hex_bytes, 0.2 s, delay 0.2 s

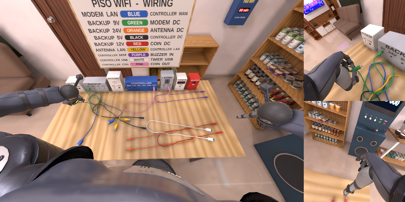R 500 461 223, 4 94 34, 99 0 -13, 72, tips 15 -12 123, 15 106 124, 6 43 74, -10 40 66, -21 39 60. L -473 544 394, 5 97 25, 98 0 -22, 0, tips 18 -36 105, 19 -57 107, 6 -45 62, -10 -43 56, -22 -42 51. Base. Head 13 54. Camera 624, 0 81 58, 100 0 0

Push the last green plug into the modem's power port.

8008008008008008004108008008008008008008008008008008008008008008008265E382B84F8226FDFFD800800800800800800800800800800800800800800800800800800800800
